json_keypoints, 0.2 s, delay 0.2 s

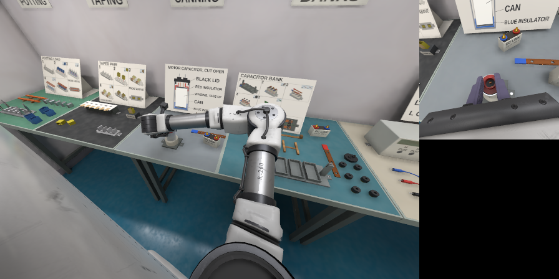R 627 497 109, 66 41 -64, 53 -85 0, 24. Base. Camera 242 41 535, 64 37 -67, 50 -87 0
{"arm": {"points": [548.6, 448.7, 185.1, 615.6, 516.2, 108.6, 639.0, 478.6, 108.8]}, "base": [0.0, 0.0, 0.000]}

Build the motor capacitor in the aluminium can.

{"arm": {"points": [548.4, 448.9, 184.7, 612.6, 521.0, 108.3, 641.8, 474.0, 108.5]}}
